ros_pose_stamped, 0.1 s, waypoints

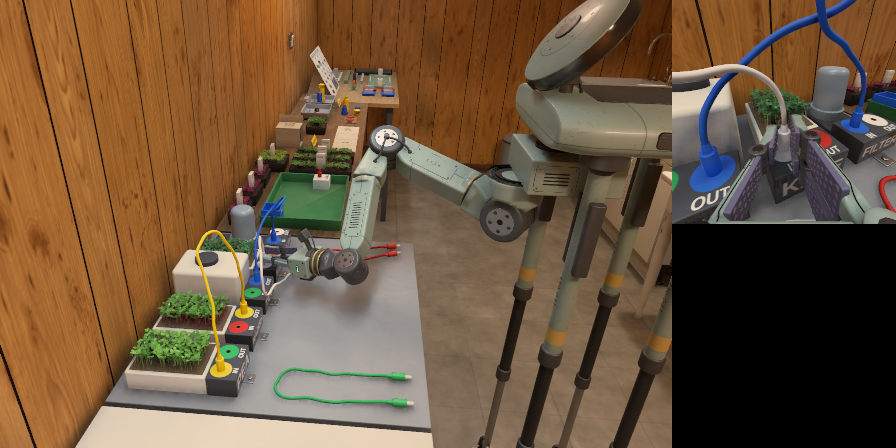R 822 27 73, 90 -40 -18, -41 -91 0, 14. Base. Camera 560 1157 751, 7 -89 -45, -100 -9 2
pose: {position: {x: 0.8222, y: 0.0275, z: 0.0728}, orientation: {x: 0.751, y: -0.161, z: 0.626, w: 0.132}}
gripper: {position: 0.0143}
base: {forward: 0.0000, left: 0.0000, turn_left: 0.000}

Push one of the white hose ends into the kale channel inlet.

pose: {position: {x: 0.8224, y: 0.0278, z: 0.0767}, orientation: {x: 0.748, y: -0.163, z: 0.630, w: 0.130}}
gripper: {position: 0.0000}
base: {forward: 0.0003, left: -0.0002, turn_left: -0.001}
